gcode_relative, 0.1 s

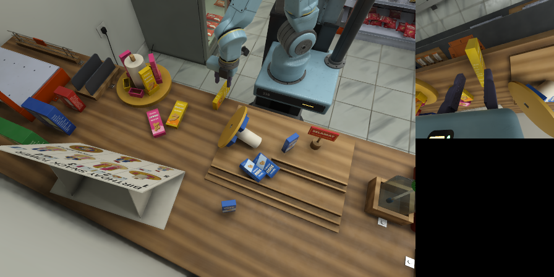R 327 -177 928, 9 -1 -100, 9 100 0, 36. Base. Camera 887 39 1604, -42 -25 -87, -40 92 -7

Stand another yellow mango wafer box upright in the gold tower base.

G91 G1 X-0.1 Y-0.9 Z-4.0
